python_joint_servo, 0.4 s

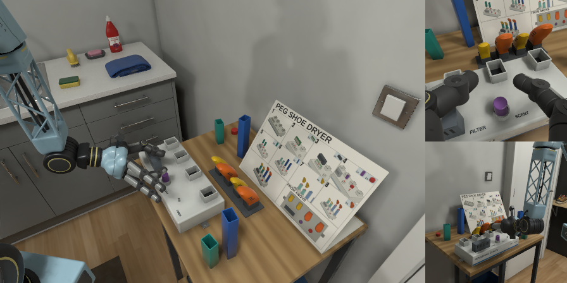R joints -9 31 3 145 -102 69 -87, 536 -162 166, 40 -84 -37, -92 -38 -13, 45, tips 0 -35 176, 30 125 157, 0 33 178, -30 122 159. Torso joints 479. Base. Camera -33 -449 753, 75 15 -64, 17 -99 -3
arm.servo_j([-0.154, 0.541, 0.059, 2.530, -1.779, 1.212, -1.510])
arm.gripper.move(0.045)
arm.move_thumb(0.000, -0.035, 0.176)
arm.move_index(0.030, 0.125, 0.157)
arm.move_middle(0.000, 0.033, 0.178)
arm.move_ring(-0.030, 0.122, 0.159)
torso.move(0.479)
base.move(0.000, 0.000, 0.000)

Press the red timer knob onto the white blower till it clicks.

arm.servo_j([-0.076, 0.305, 0.065, 2.500, -1.700, 1.021, -1.521])
arm.move_index(0.030, 0.124, 0.157)
arm.move_ring(-0.030, 0.126, 0.156)
